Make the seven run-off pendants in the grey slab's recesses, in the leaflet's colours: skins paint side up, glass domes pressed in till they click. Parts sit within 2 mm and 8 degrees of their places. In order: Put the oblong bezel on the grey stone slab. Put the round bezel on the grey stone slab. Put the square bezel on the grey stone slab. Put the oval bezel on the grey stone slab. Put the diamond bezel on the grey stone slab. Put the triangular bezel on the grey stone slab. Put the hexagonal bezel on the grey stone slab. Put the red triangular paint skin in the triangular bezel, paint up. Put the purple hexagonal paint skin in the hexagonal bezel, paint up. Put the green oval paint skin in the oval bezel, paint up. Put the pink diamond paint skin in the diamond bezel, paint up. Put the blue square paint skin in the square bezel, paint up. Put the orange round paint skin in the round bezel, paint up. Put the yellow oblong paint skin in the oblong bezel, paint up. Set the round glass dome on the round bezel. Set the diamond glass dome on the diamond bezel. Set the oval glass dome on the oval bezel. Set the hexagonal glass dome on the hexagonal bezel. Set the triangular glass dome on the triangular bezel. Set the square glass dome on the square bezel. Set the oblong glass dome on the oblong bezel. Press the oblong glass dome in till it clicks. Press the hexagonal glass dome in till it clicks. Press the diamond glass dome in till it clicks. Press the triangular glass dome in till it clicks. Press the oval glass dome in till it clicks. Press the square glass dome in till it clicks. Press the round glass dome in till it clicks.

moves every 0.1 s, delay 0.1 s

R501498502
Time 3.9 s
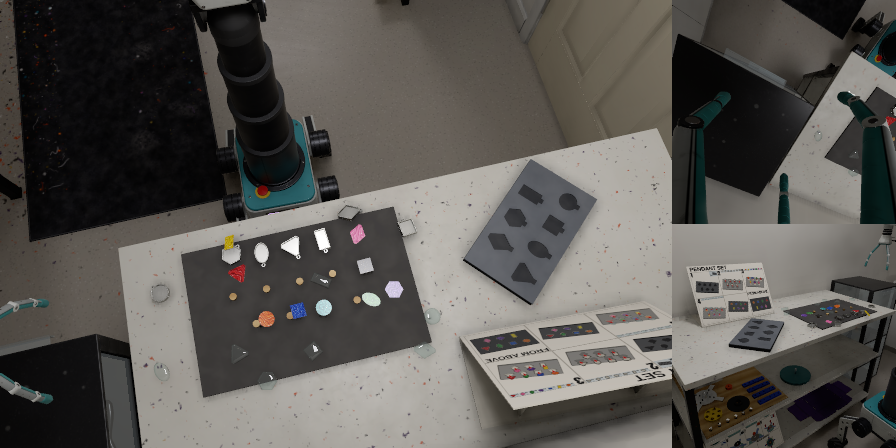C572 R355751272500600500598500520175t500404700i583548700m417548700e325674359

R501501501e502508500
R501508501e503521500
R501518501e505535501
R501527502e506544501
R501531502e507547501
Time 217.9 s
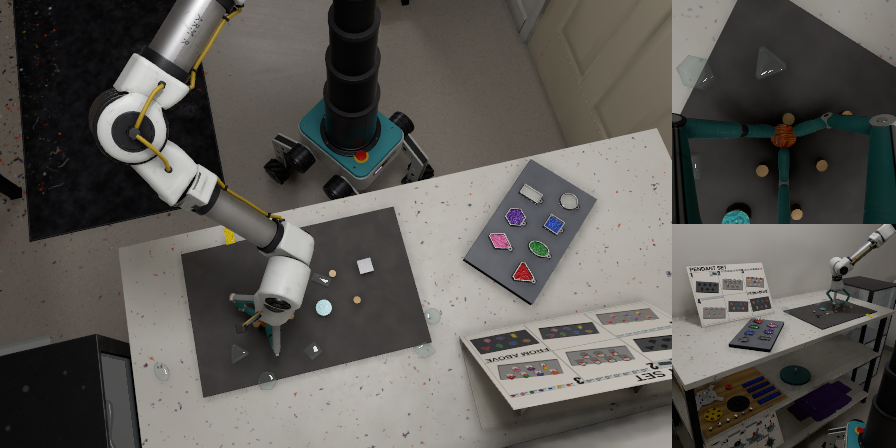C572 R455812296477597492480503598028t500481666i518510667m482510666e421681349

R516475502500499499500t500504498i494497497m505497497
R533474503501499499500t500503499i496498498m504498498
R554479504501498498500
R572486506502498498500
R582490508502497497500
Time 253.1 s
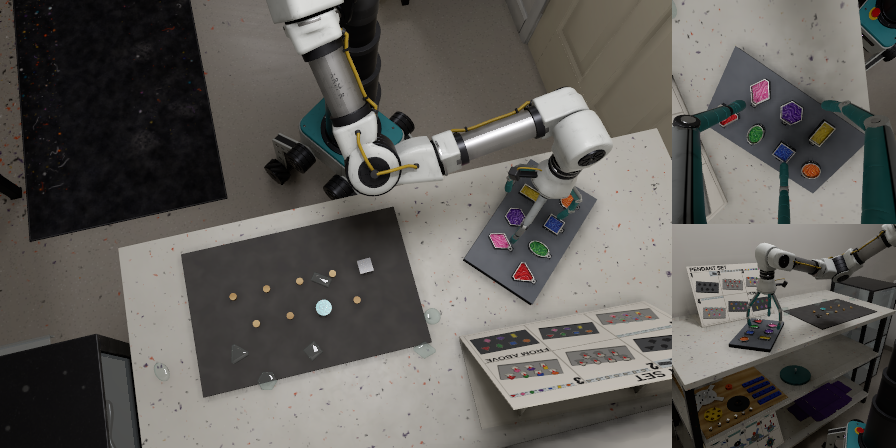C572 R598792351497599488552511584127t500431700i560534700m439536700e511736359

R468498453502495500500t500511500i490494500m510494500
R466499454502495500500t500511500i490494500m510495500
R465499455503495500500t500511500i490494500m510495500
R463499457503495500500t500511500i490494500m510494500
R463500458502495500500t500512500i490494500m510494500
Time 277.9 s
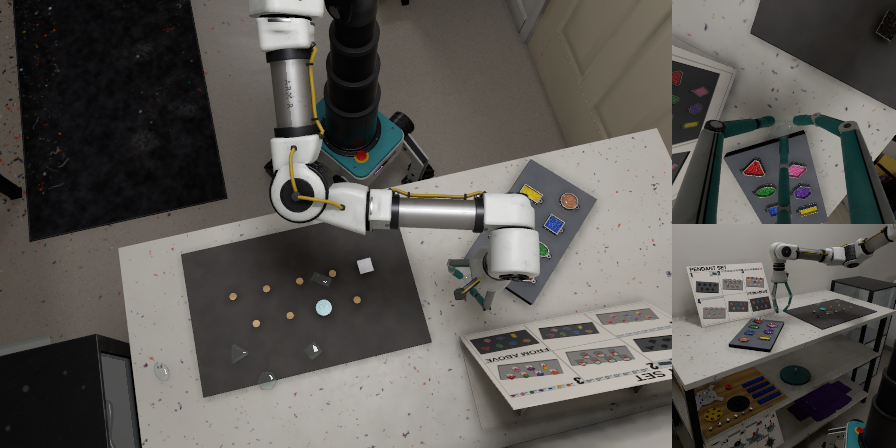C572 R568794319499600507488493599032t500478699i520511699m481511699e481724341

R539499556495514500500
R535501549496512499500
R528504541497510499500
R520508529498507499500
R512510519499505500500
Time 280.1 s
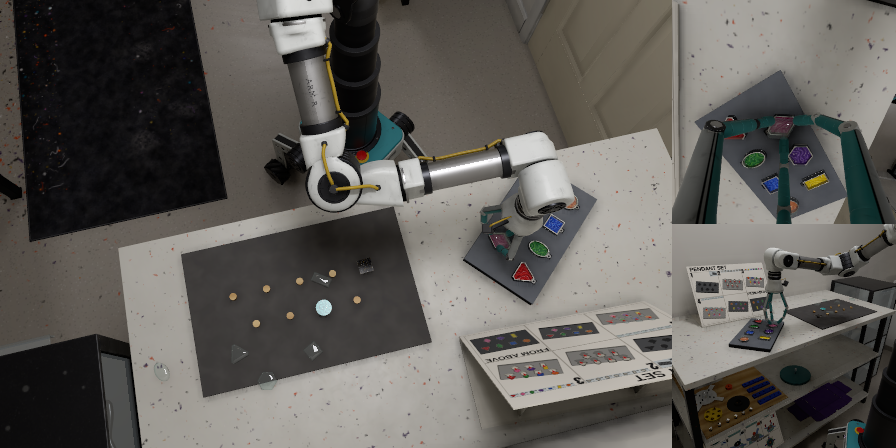C572 R585799341499600500508500600032t500478699i520511699m481511699e494733350

R501505501
R500505502
R500504502
hold
hold
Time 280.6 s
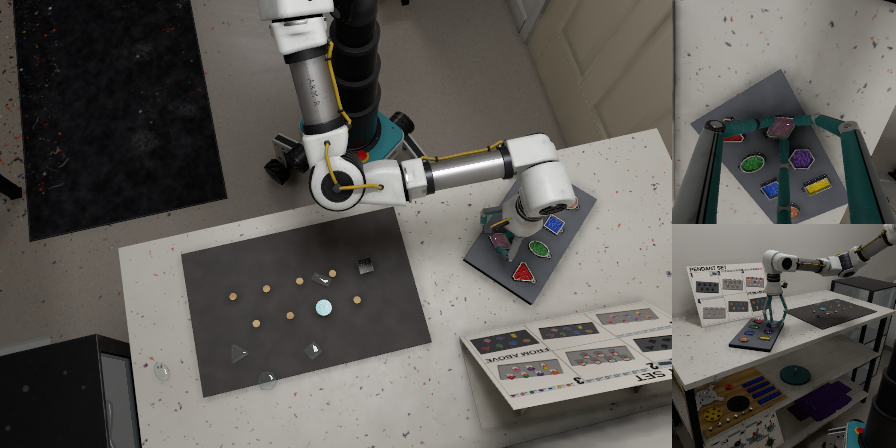C572 R585801341498600499508501600032t500478699i520511699m481511699e495734350

hold
Rt500507498i490494497m509494497
Rt500502499i497498499m503498499
Rt500499500i501500500m499500500
Rt500499500i501501500m499501500
Rt500498500i501501500m499501500
Rt500498500i502501500m498501500
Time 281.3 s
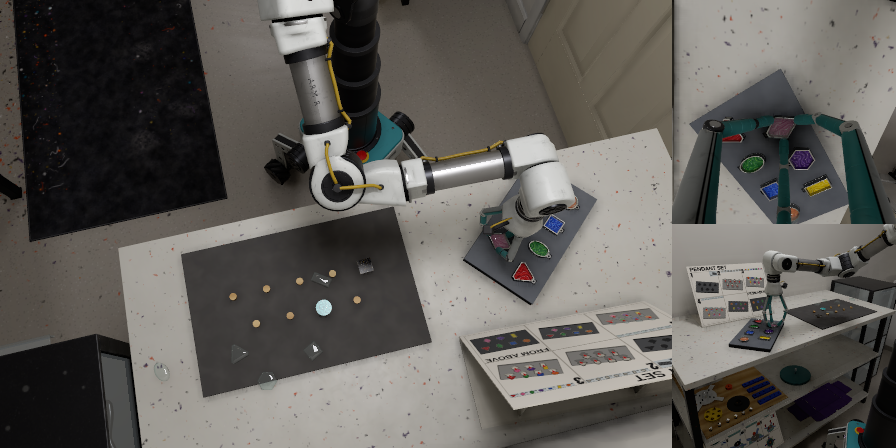C572 R585801341498600499508501600036t500476699i521512699m479512699e495734350

Rt500497500i502501500m498501500
Ri502501500m497502500
Ri502501500
Rt500499500m498501500
hold
Ri501501500
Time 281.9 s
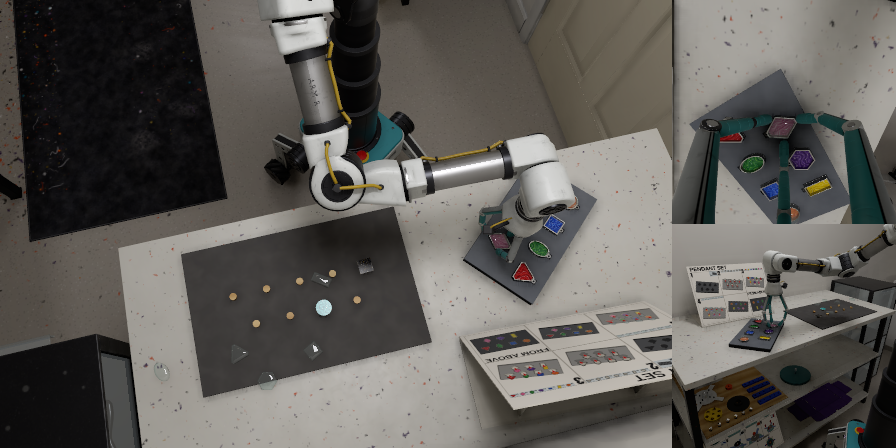C572 R585801341498600499508501600045t500472699i525514699m475514699e495734350

Rt500499501
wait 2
R498489501t500499500m499501500
R494481499500501501500
R480477493500503500500
R464481487500505500500
R447488481500507500500
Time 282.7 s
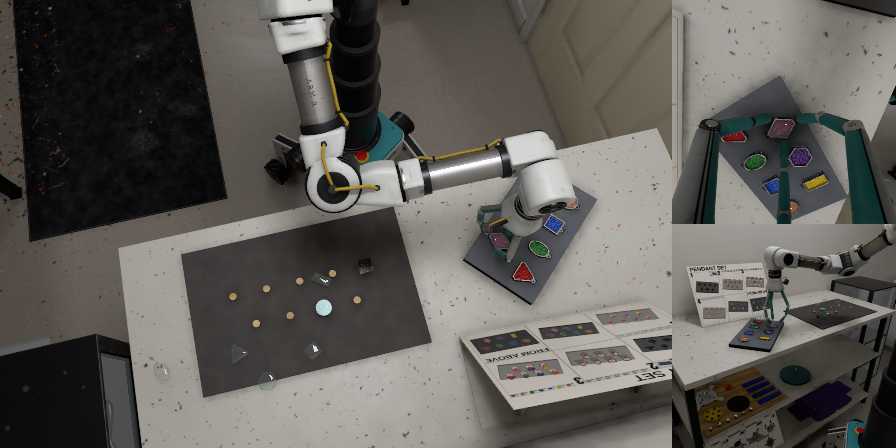C572 R582796340498600499510501599047t500470700i525515699m474515699e494733349

R438493478500508500500
R434495476500509500500
R433496475500509500500
R432497475500509501500
R432497475500509500500
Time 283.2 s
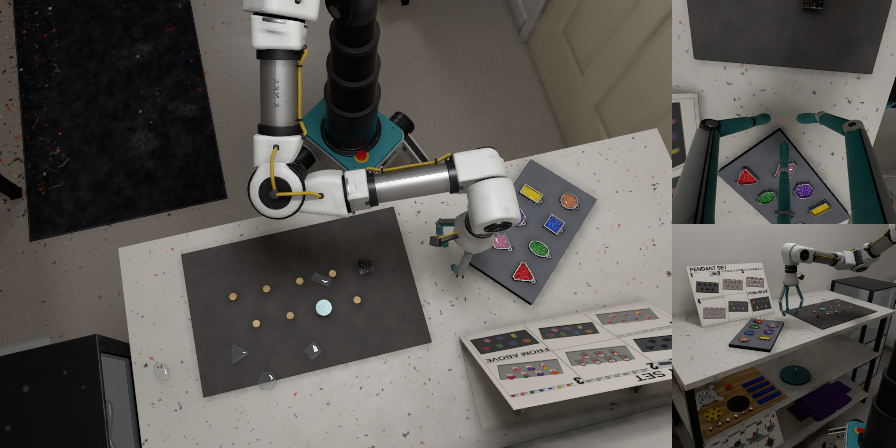C572 R557794330499600499522501598047t500470700i525514699m474515699e470729345

R432497475500510500500
R432497475500509500500
R432498475500509500500
R433498475500509501500
R433498475500509501500
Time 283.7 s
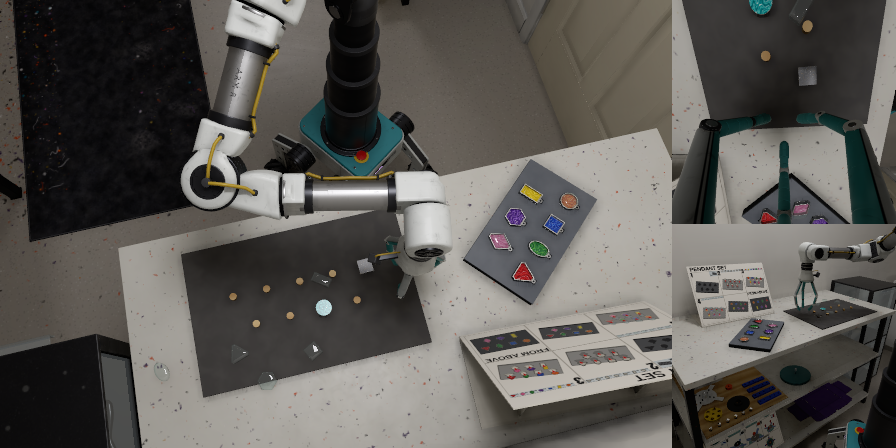C572 R529794319499600500534501594047t500470700i525515699m474515699e444718344

R433498476500509500500
R432498475499509500500
R432499475499509500500
R432498475500509500500
R433499475500509500500
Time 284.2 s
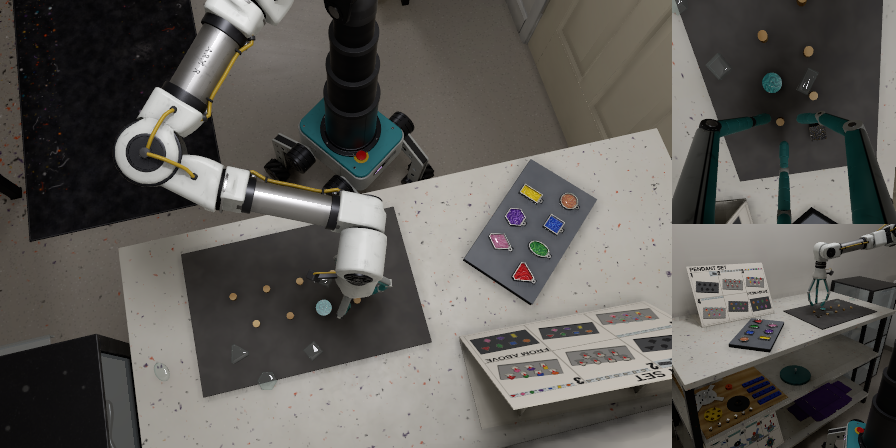C572 R501794308498600500546501589047t500470700i525515699m474515699e424698346

R433499475500509500500
R432499475500509500500
R432499475500510500500
R431500475499510500500
R432500474499509500500
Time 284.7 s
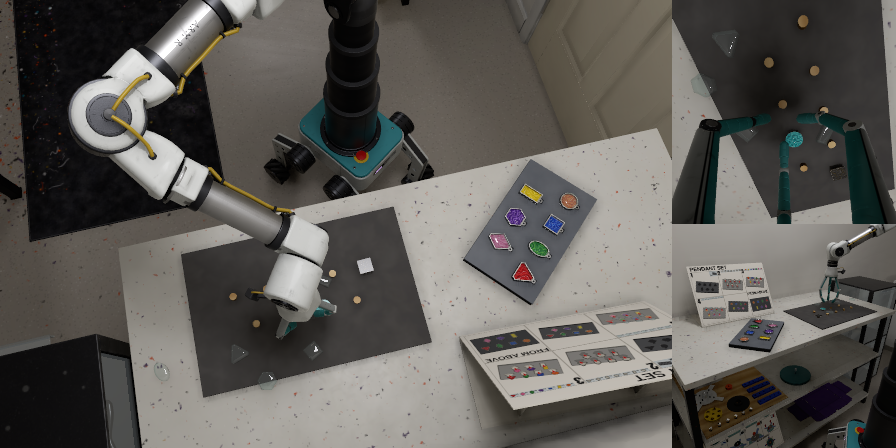C572 R474794297499600500557500582047t500470700i525515699m474515699e416674348

R431500475499509500500
R432500475499509500500
R431501475500509500500
R432502475500509500500
R432502475500509500500
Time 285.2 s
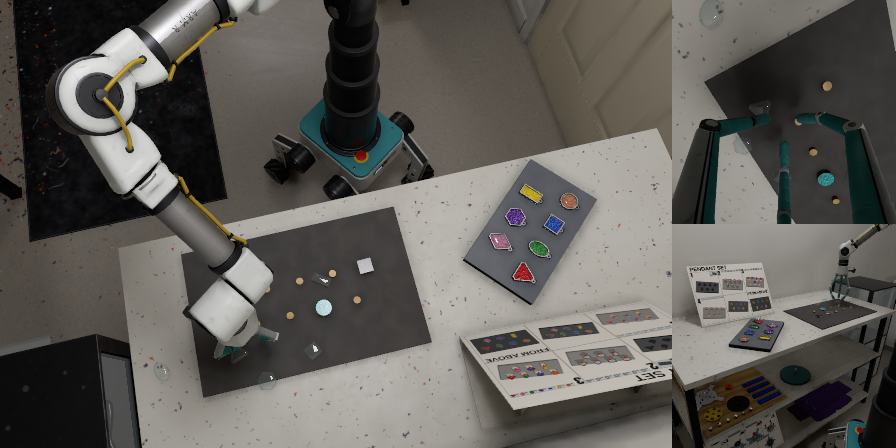C572 R446795286499600500567500574047t500470700i525515699m474515699e415663350

R432502476499509500500
R433502476499509500500
R435502477499509500500
R438502478500509500500
R445503482500508501500
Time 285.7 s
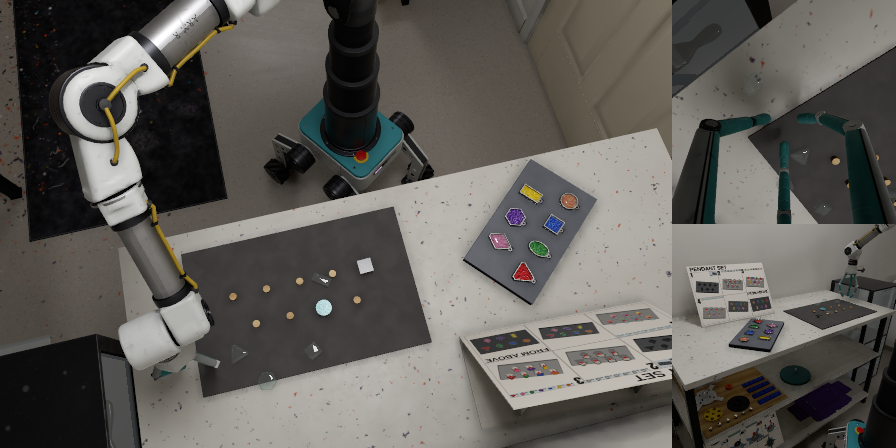C572 R419797275500600500576500565047t500470700i525515699m474515699e414667350

R454503485500506501500
R466504489500504501500
R477504493500503500500
R487503498
hold
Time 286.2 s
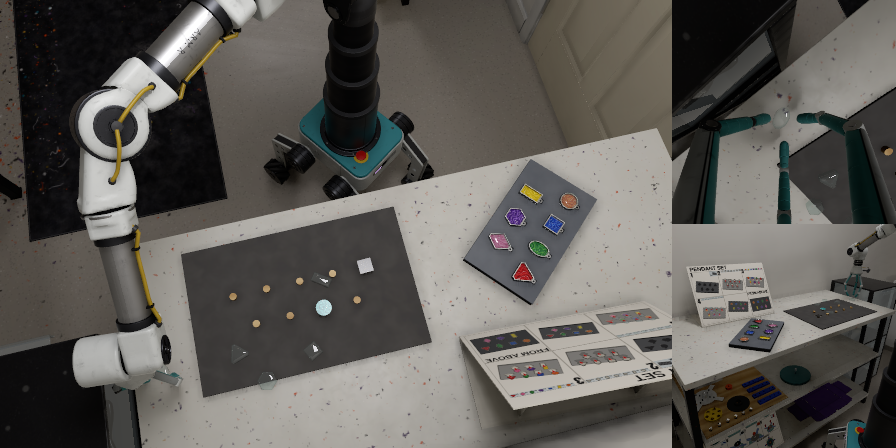C572 R403799269500600501581499559047t500470700i525515699m474515699e416678349

hold
R500497502499500501500
hold
hold
hold
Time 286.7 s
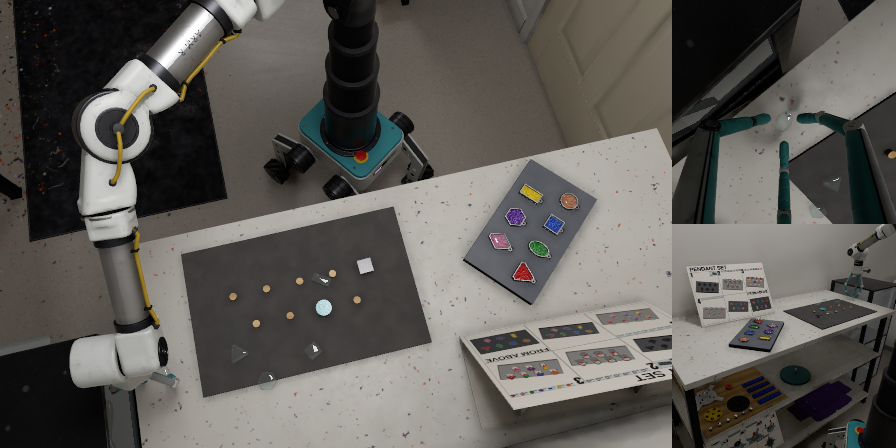C572 R402800268500600500581500558047t500470700i525515699m474515699e416679349

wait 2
R501497503
R501497504
hold
R501497503
hold
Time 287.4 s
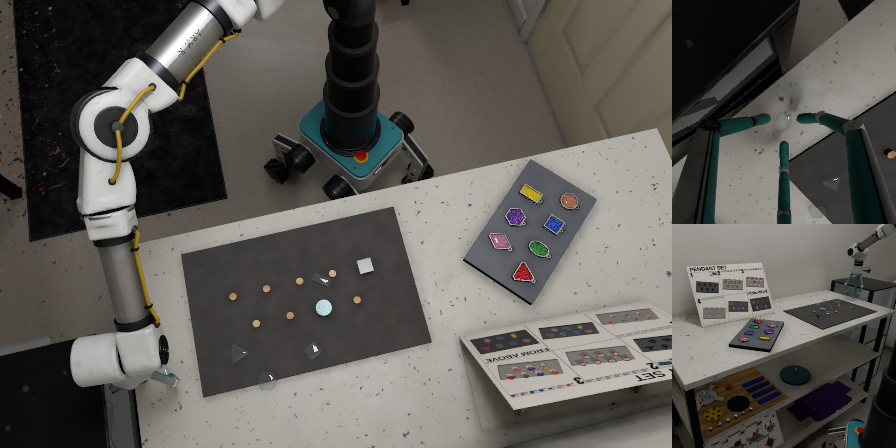C572 R402800269500600500581500558047t500470700i525515699m474515699e416679349

hold
R502504503
R503511503
R503515503
R502514502
R502511503
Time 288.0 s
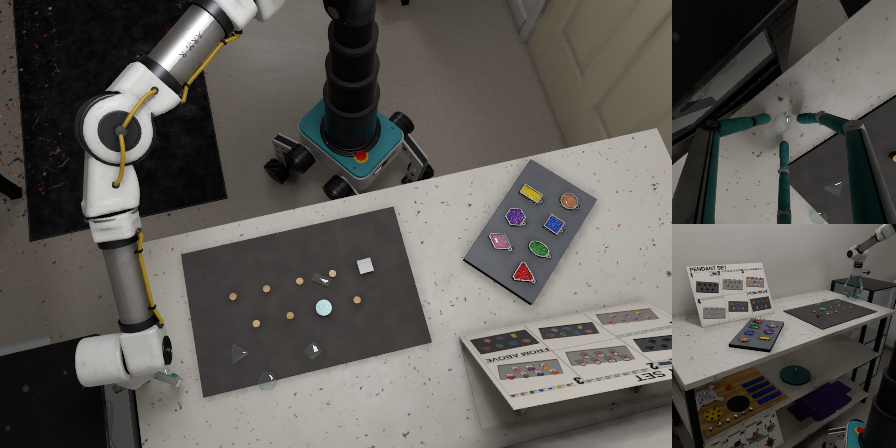C572 R403803269500600500581500558047t500470700i525515699m474515699e416681349

R501507502
hold
hold
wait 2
Rt500506500i496498501m504497501
Rt500512500i491495501m509494501
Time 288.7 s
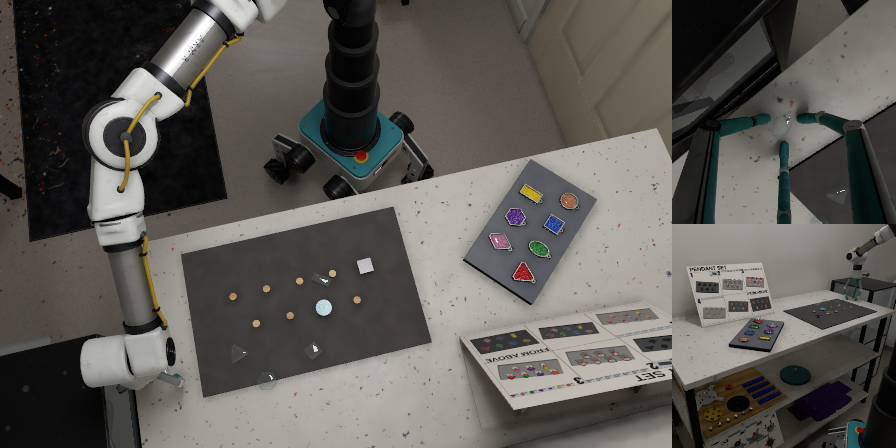C572 R403806269500600500581500558047t500470700i525515699m474515699e417685348

Rt500511500i490494500m510494500
Rt500504499i494497498m506497498
Rt500507497i490494496m510494496
R500498503t500511496i486492495m514492495
Ri488492496m512492496
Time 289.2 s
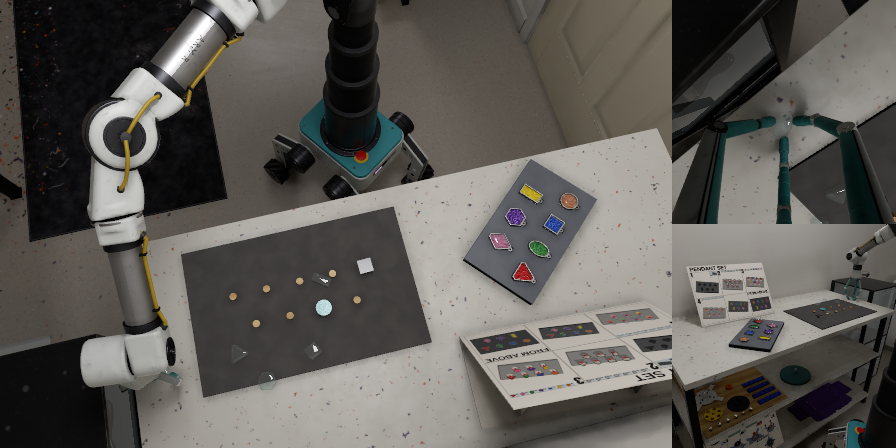C572 R403806269500600500581500558029t500479699i518511699m482510699e417685348

Rt500511497
hold
Ri489491496m511492496
hold
hold
R501489502
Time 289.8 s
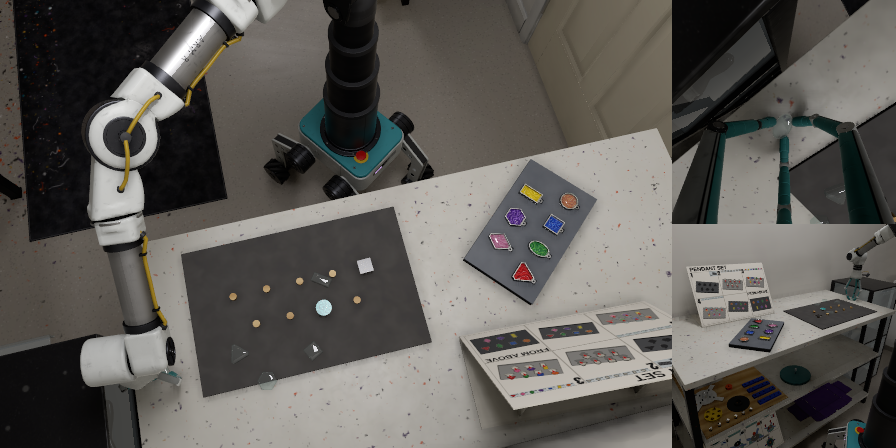C572 R403807269500600500581500558027t500480699i517510699m483510699e417685348

R503480503
R515473506m510491496
R530472512500499500500
R551478519500497500500
R568484524500496500500
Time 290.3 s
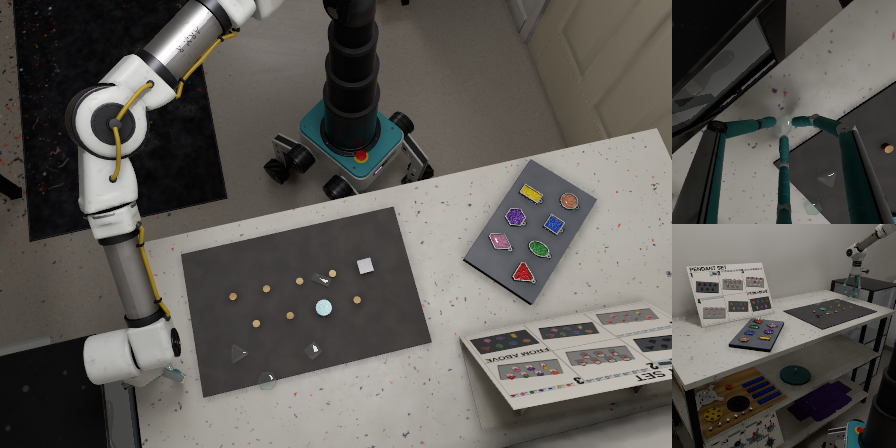C572 R408799270499600500581500559027t500480699i517510699m483510699e415676349

R579490528500496499500
R584492529500496499500i490490496m510491496
R585493530500496499500
R585494530500496499500
R585494529500496499500
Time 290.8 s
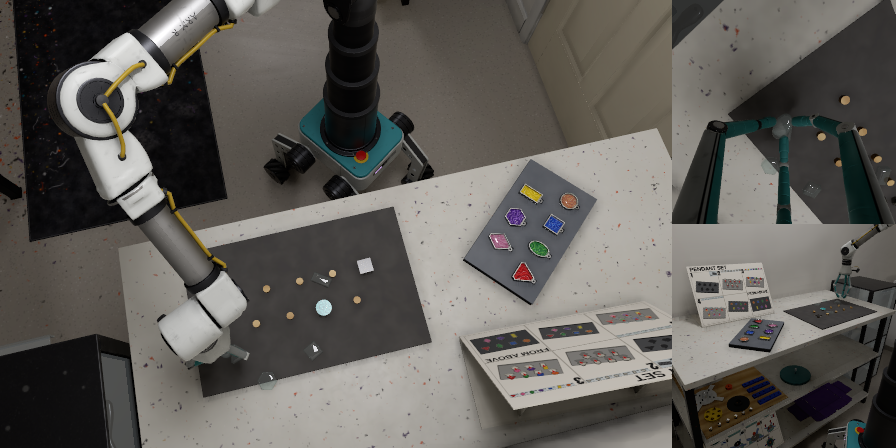C572 R440796281499600500577501563027t500480699i517510699m483510699e415665350

R586495529500496499500
R586495529500496499500
R585495529500496500500
R585495529500496500500
R585495529500496499500
